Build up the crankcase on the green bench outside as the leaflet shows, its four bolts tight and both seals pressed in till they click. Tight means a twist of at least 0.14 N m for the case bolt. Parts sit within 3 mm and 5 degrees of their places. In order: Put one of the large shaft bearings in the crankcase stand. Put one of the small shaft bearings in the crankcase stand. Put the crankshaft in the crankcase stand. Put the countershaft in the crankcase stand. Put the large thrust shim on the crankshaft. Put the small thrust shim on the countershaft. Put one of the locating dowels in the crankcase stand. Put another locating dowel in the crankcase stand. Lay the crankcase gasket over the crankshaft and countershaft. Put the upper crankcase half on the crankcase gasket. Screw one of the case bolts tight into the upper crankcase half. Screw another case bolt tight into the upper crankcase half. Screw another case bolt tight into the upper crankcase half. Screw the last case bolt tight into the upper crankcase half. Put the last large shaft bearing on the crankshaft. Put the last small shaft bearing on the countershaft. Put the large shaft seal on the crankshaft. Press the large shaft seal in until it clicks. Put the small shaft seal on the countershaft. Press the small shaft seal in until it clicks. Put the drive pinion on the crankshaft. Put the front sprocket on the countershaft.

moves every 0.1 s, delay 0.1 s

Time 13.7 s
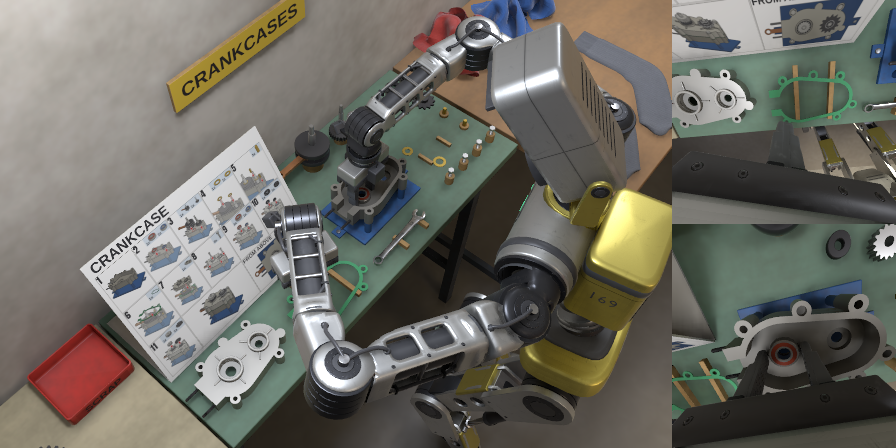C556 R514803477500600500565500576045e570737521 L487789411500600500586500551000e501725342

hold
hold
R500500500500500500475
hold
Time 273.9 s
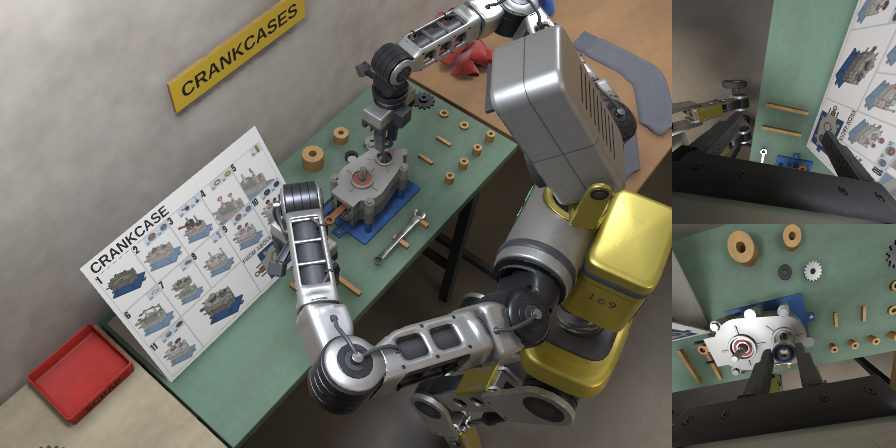C556 R526778491500600500565500576031e586725531 L487774411500600500424500565110e504719341

hold
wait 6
R500505500
R500511500
R500514500
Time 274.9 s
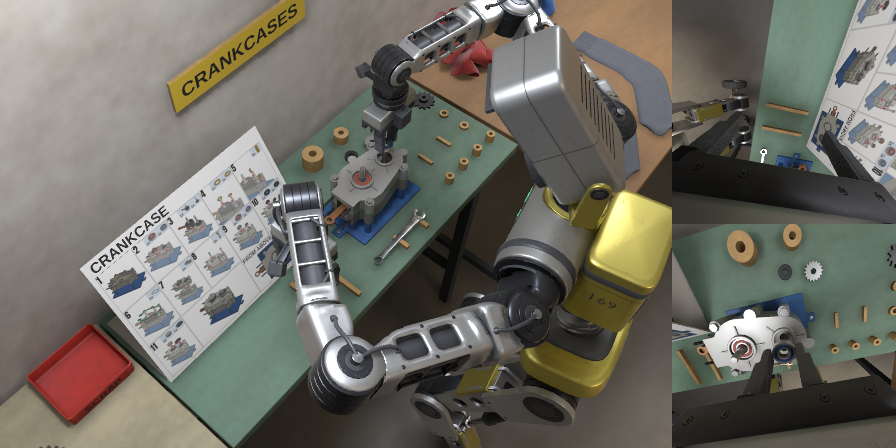C556 R526779491500600500565500576031e586725532 L487774411500600500424500565110e504719341

R500513500
R500510500
R500508500
R500507500
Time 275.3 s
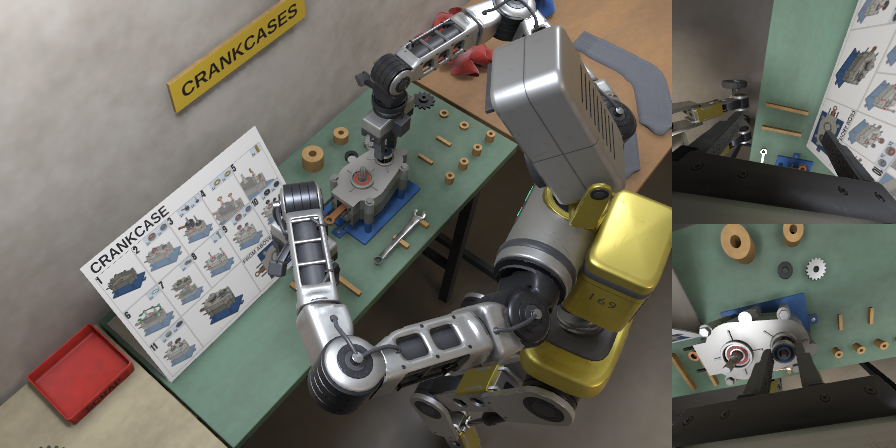C556 R526785491500600500565500576031e586728532 L487774411500600500424500565110e504719341

R500507500
R500508500e500500500
R500509500
hold
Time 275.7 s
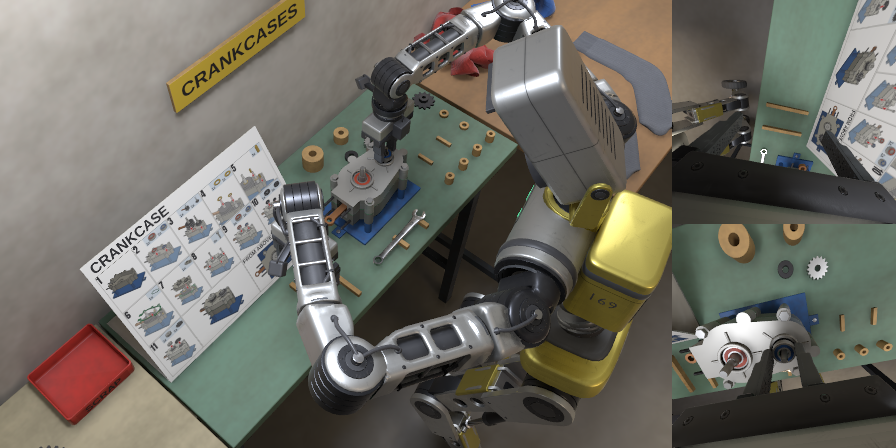C556 R526787491500600500565500576031e586728532 L487774411500600500424500565110e504719341

hold
R500507500
hold
R500506500
R500503500
R500501500500500500510
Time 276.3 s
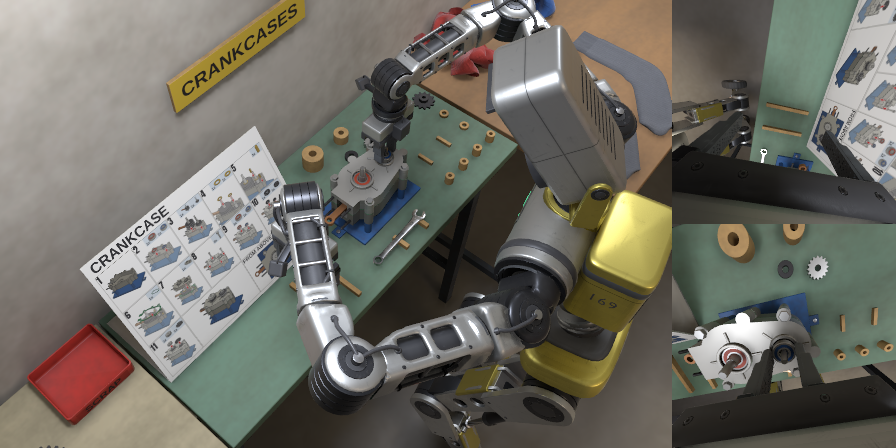C556 R526787491500600500565500576031e586728532 L487774411500600500424500565110e504719341

R500500500500500500507
hold
R500500500
R500500500501500501500
R499499501505500505500
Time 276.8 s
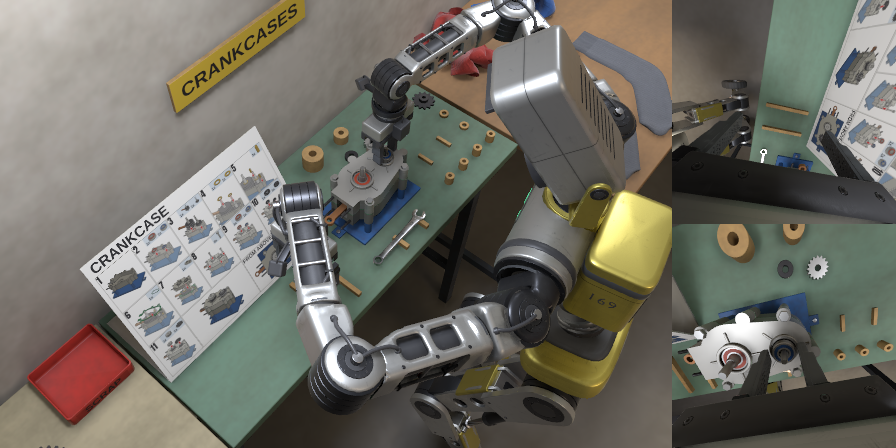C556 R526787491500600500565500576038e586728532 L487774411500600500424500565110e504719341

R499497501509500510500
R499496502511500513500
R498496502512500514500
R498497501512500514500
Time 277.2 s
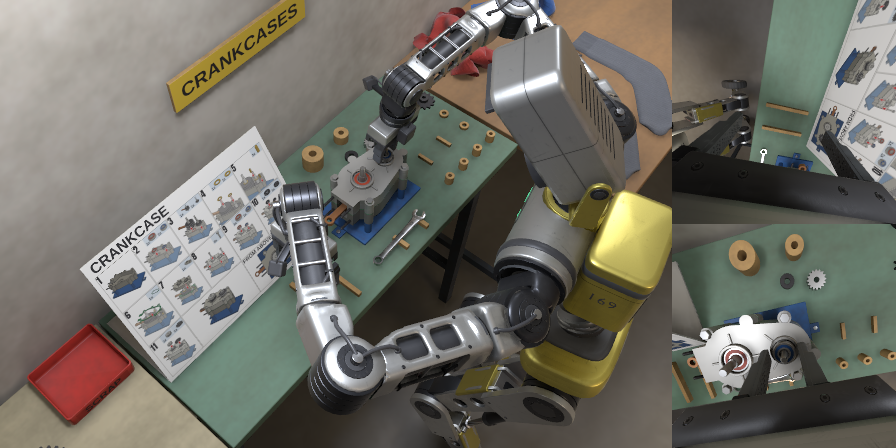C556 R526786492487598511565500576038e587726533 L487774411500600500424500565110e504719341

R498496501512500514500
R499495502512500514500
R499496501511500512500e498491497
R500497500507500507500e497493497
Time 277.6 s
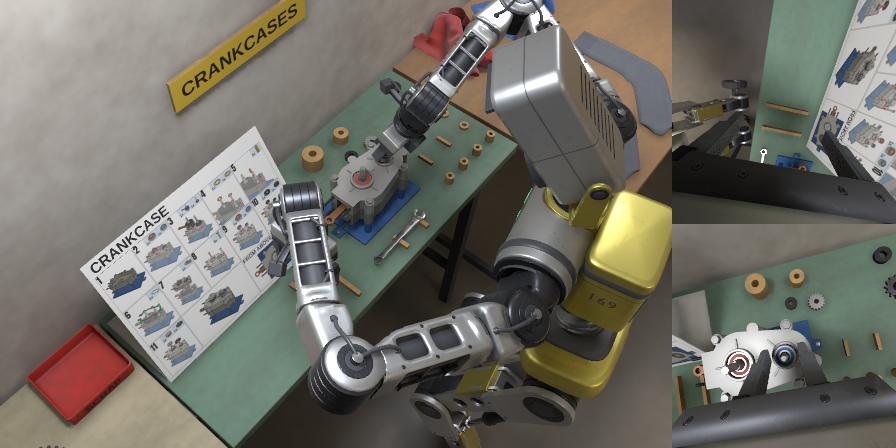C556 R525784493466590529565500576038e588724532 L487774411500600500424500565110e504719341

R500499500
hold
R500501500500500500474
R500500500
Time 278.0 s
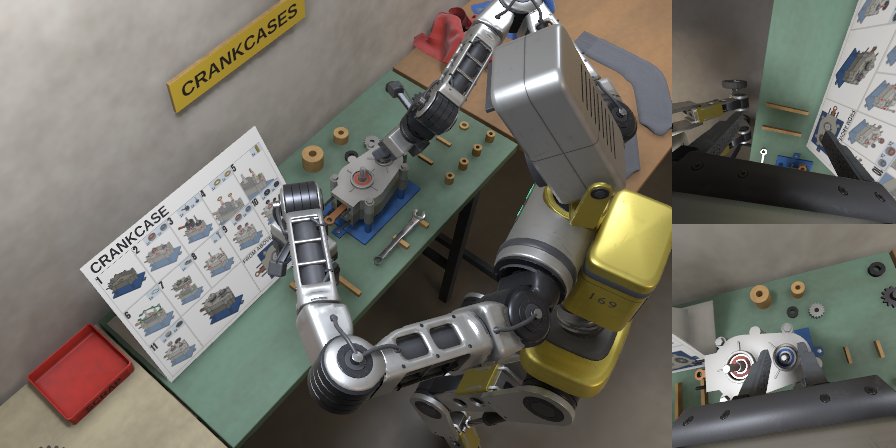C556 R525784493460585534565500576038e587722532 L487774411500600500424500565110e504719341

hold
hold
hold
R500502500
R500503500
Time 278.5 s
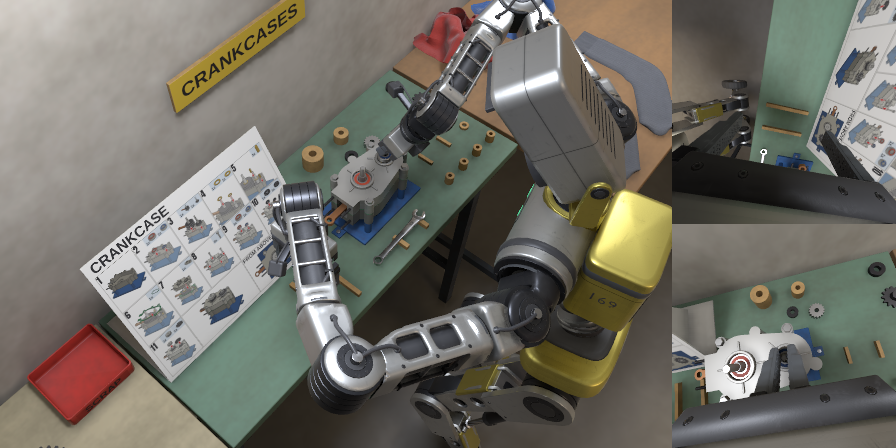C556 R525784493460585534565500576012e587722532 L487774411500600500424500565110e504719341

R500506500
R499508500
R499510501
R499514501
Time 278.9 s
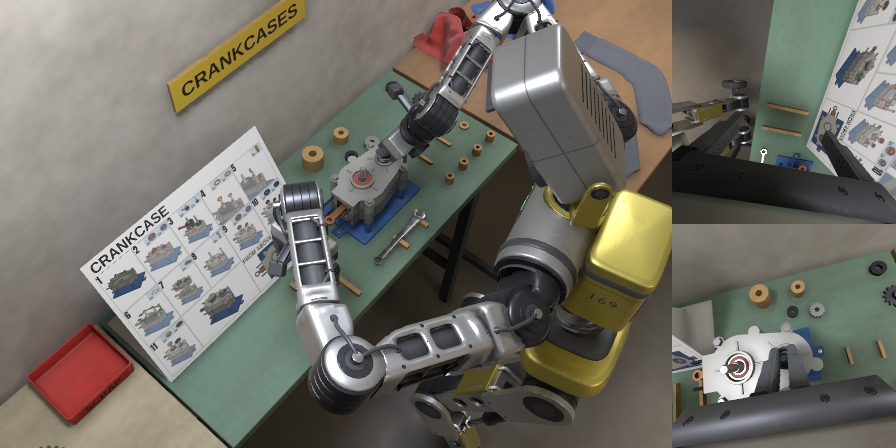C556 R525785493460585534565500576012e587723532 L487774411500600500424500565110e504719341

R498516501
R498517502
R499516502
R499515502
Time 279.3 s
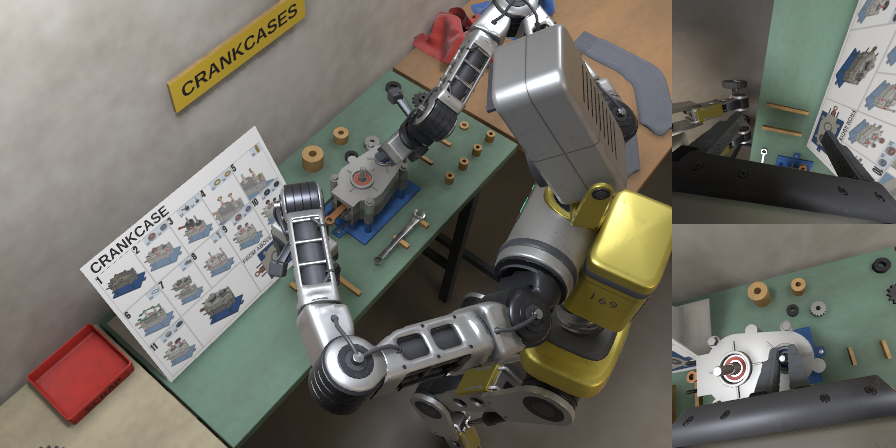C556 R525788493460585534565500576012e586725532 L487774411500600500424500565110e504719341

hold
hold
hold
R499512502
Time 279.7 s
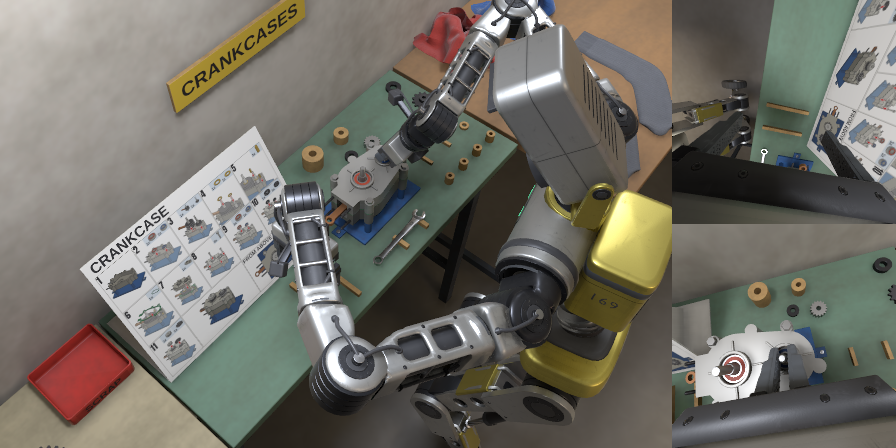C556 R525789493459584535565500576012e586726532 L487774411500600500424500565110e504719341

R499510501
R500505501
R501500500
R501496500
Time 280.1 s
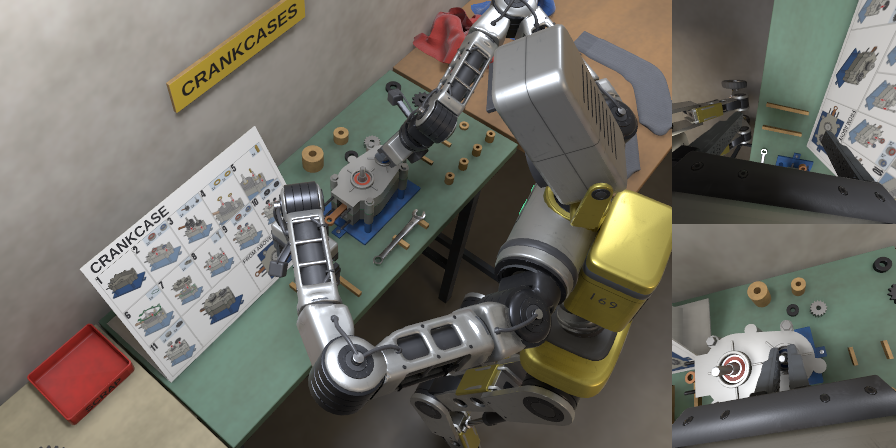C556 R525789493460585535565500576012e586725532 L487774411500600500424500565110e504719341

R501492499499500499500
R501491499495500494500
R502492499490500489520e505495501
R501497499488500487500e504497501
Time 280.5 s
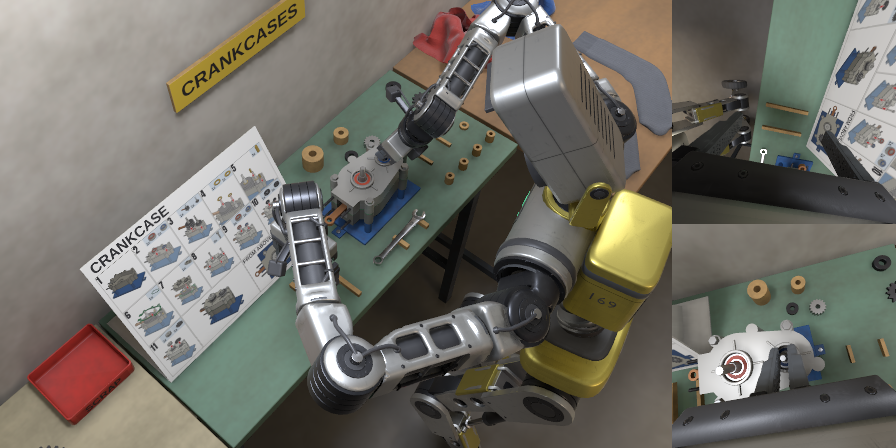C556 R525787492464588531565500576012e587725532 L487774411500600500424500565110e504719341

R501497499487500486500
R502496498488500486500
R502496498488500486500
R501497499488500487500
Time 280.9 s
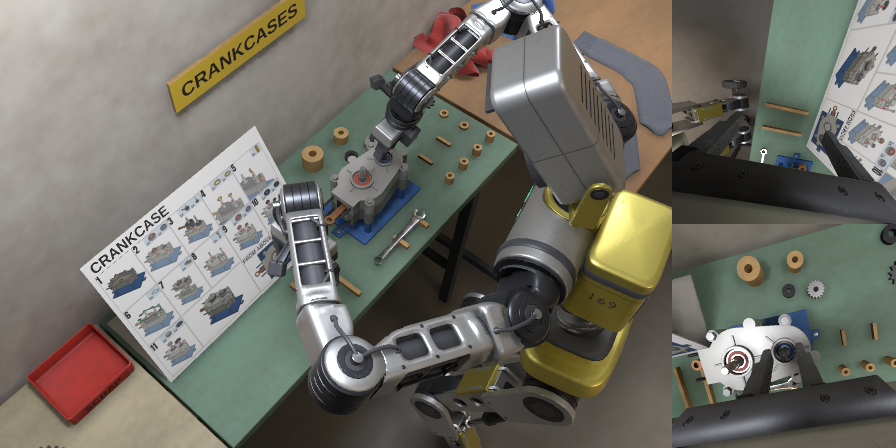C556 R526785492483598514565500576032e588724532 L487774411500600500424500565110e504719341

R501497499490500488500
R501498499494500493500
hold
hold
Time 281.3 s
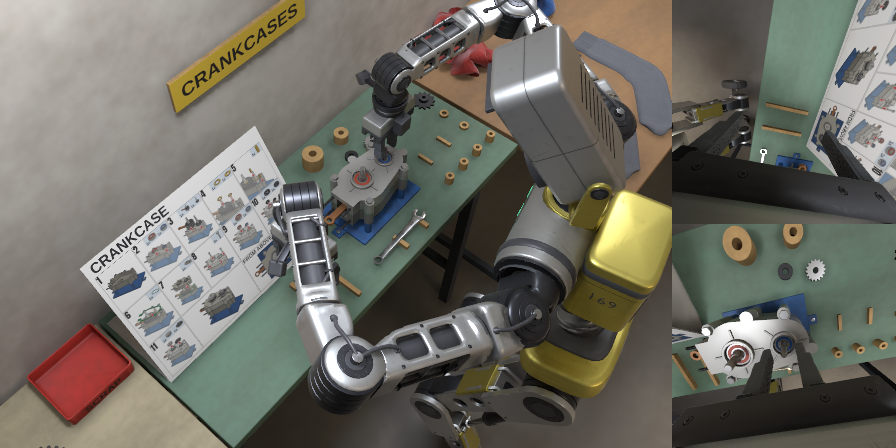C556 R526783491500600500565500576032e586726532 L487774411500600500424500565110e504719341

hold
R500500500
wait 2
R500495500
R500489501
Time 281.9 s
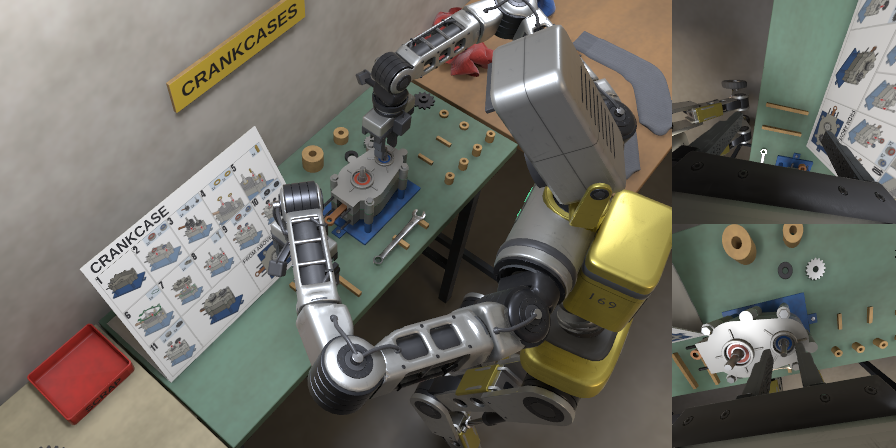C556 R526783491500600500565500576032e586726532 L487774411500600500424500565110e504719341

R500480504
R501476510
R503487522
R505503533500500499521e517502509
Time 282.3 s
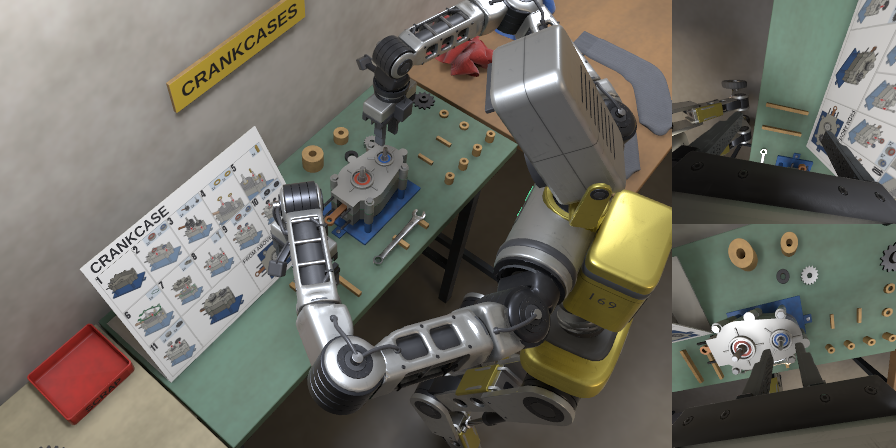C556 R526775495499600500565501576032e588723532 L487774411500600500424500565110e504719341

R506515541
R506520545
R506523546
R506523546
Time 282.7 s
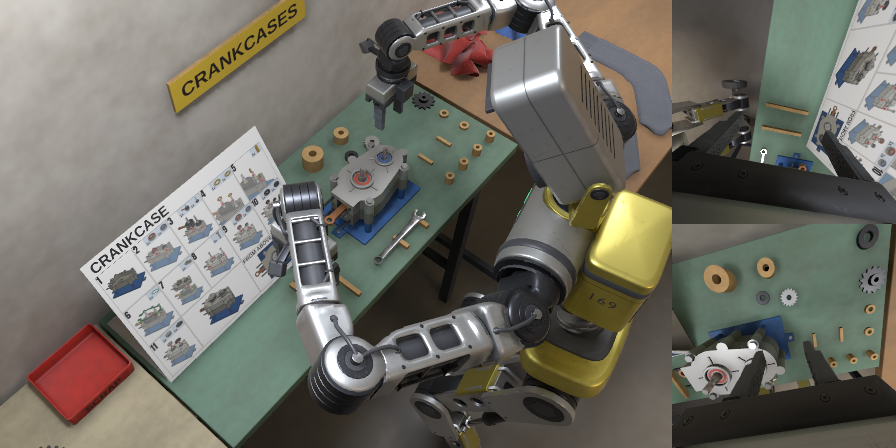C556 R529781513500600500565500576053e596727537 L487774411500600500424500565110e504719341

R506523545
R506524545e512509505
R506524546
R506523546
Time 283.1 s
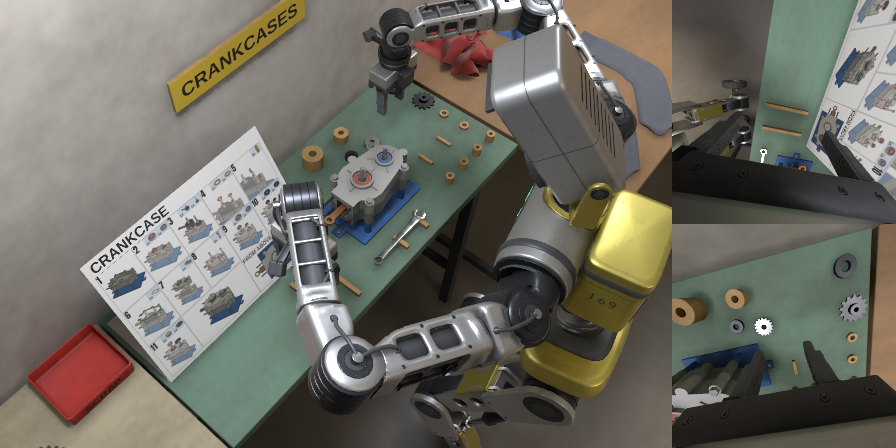C556 R531792533501600500565500576053e602733540 L487774411500600500424500565110e504719341

R506523545
R506523545
R506523545
R506523544
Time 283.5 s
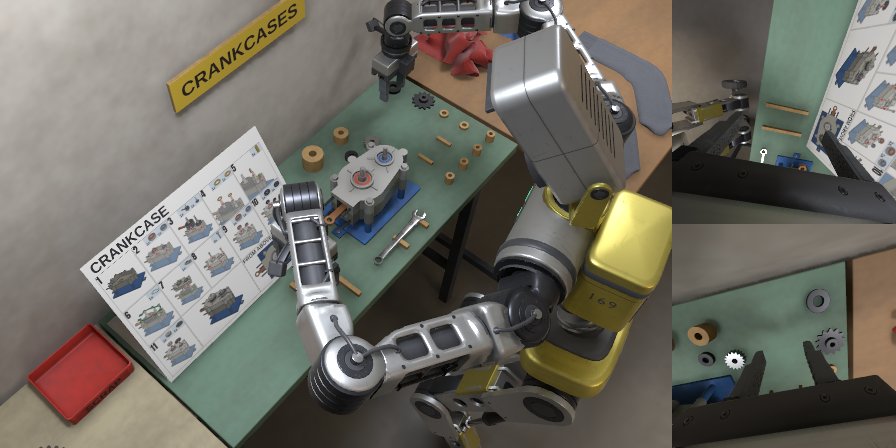C556 R534802553501600500565500576053e604738541 L487774411500600500424500565110e504719341

R505521539
R504517533e490507497
R502511523e491504497
R502507514e495503498
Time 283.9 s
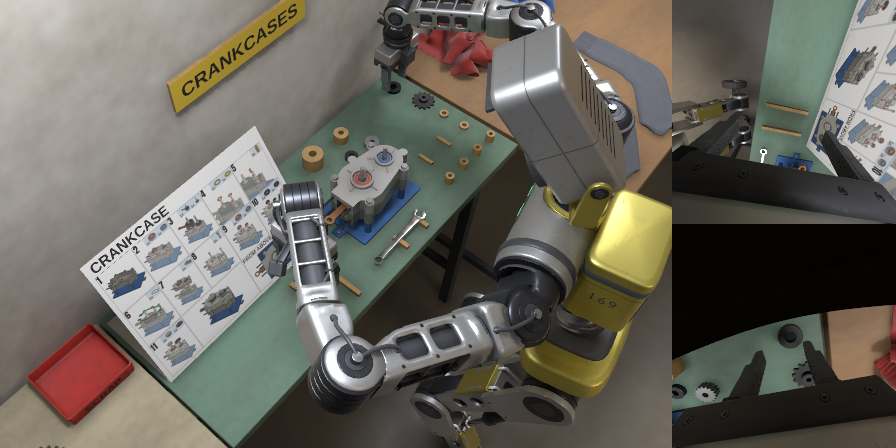C556 R536811569501600500565500576053e601743540 L487774411500600500424500565110e504719341

R500503506
hold
hold
hold
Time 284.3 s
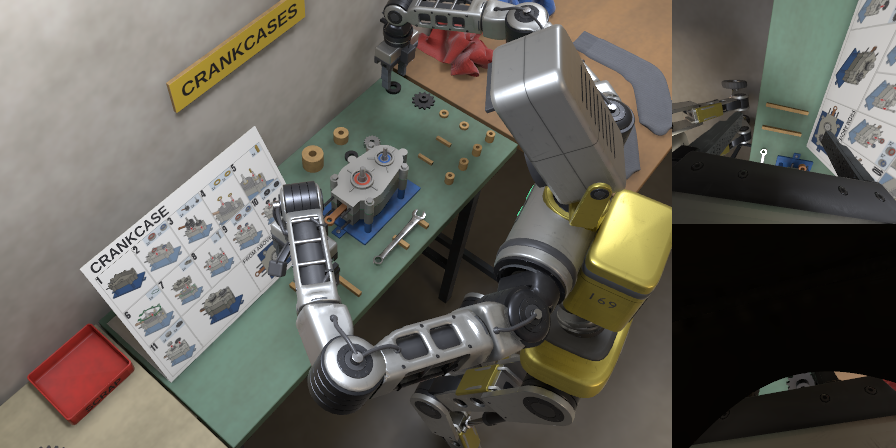C556 R536812572500600500565500576053e599744539 L487774411500600500424500565110e504719341

hold
R500503500
R500507500
R500511499
R500513499
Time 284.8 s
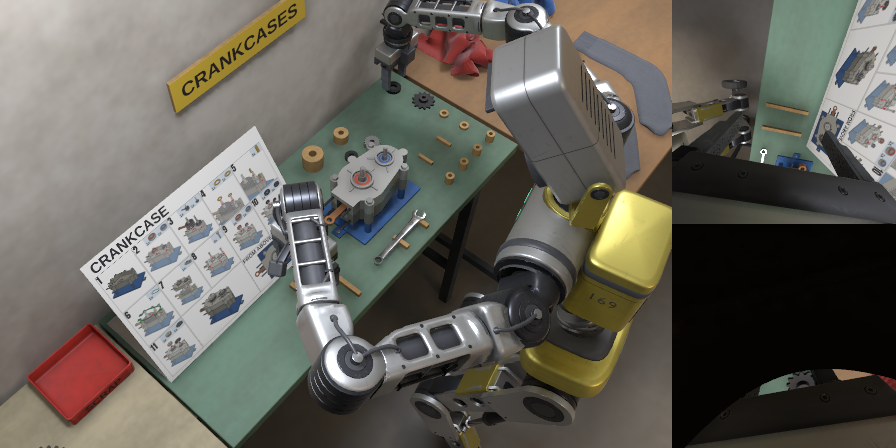C556 R536813572500600500565500576053e599744539 L487774411500600500424500565110e504719341

R500511499
R500507500
R500504500
hold
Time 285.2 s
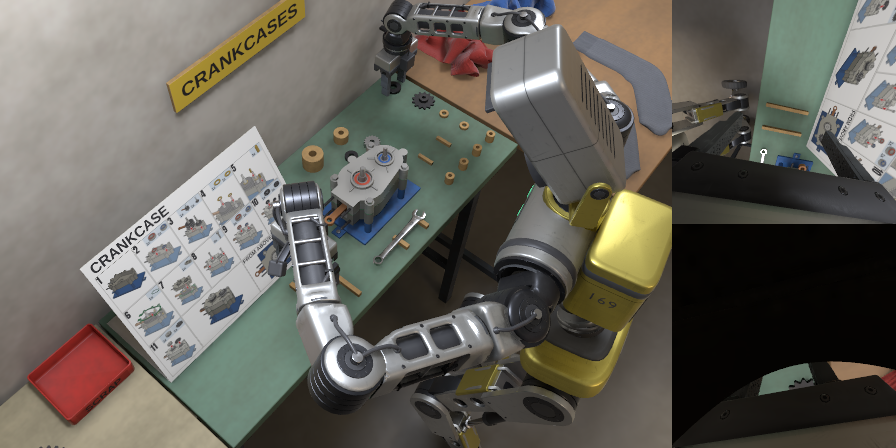C556 R536818571500600500565500576053e598746539 L487774411500600500424500565110e504719341

hold
R500499500500500500478
hold
hold
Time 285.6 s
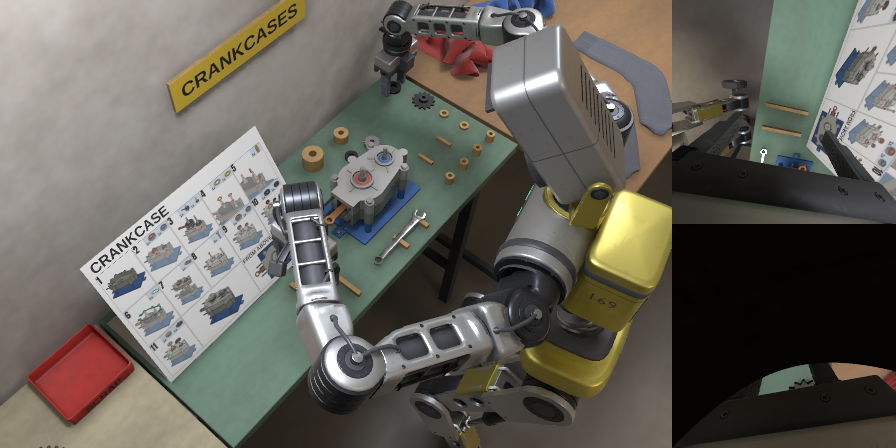C556 R536818571500600500565500576048e598747539 L487774411500600500424500565110e504719341

hold
hold
R500500500500500500492
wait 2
R500495500
R500488499
R498478491
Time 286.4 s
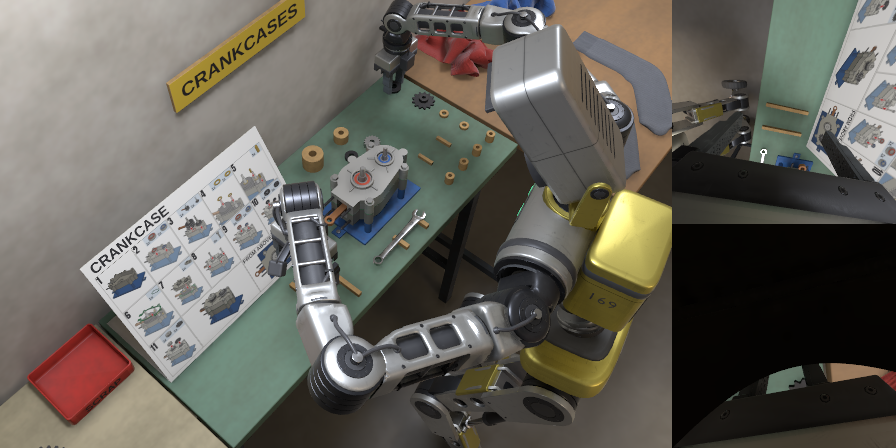C556 R536816571500600500565500576038e598746539 L487774411500600500424500565110e504719341

R495472481
R492472469
R490477458e506485501
R489479452e502485500
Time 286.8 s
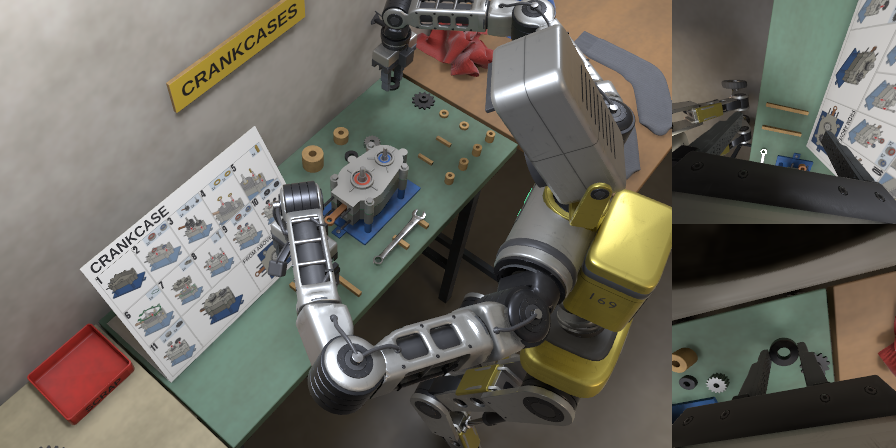C556 R533805561500600500565500576038e602741540 L487774411500600500424500565110e504719341

R488478451e498486498
R488478452
R488478453
R488478452
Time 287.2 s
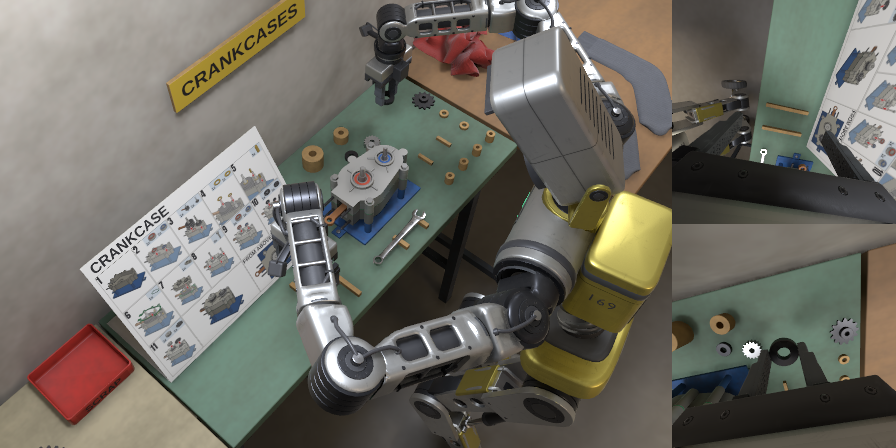C556 R529796540500600500565499576038e601735540 L487774411500600500424500565110e504720341

R488479452
R488478452
R488479452e480486490
R488479452e479484488
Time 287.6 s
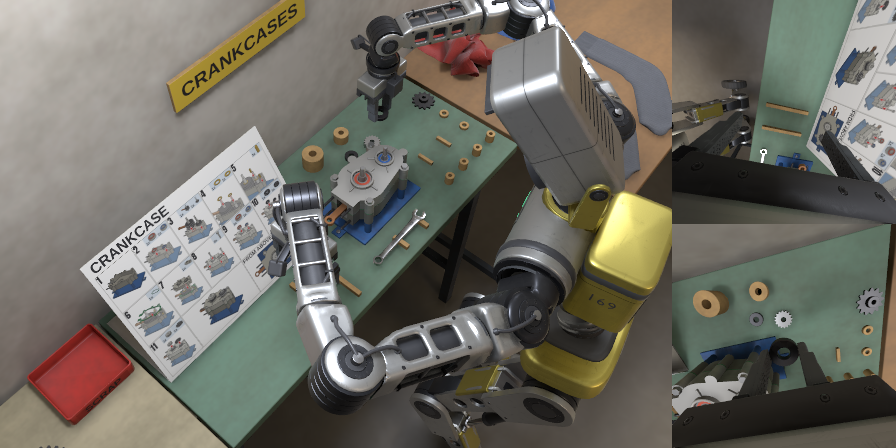C556 R524786519500600500565500576038e595731537 L487774411500600500424500565110e504720341

R488479452
R488480452
R488481452
R488483452
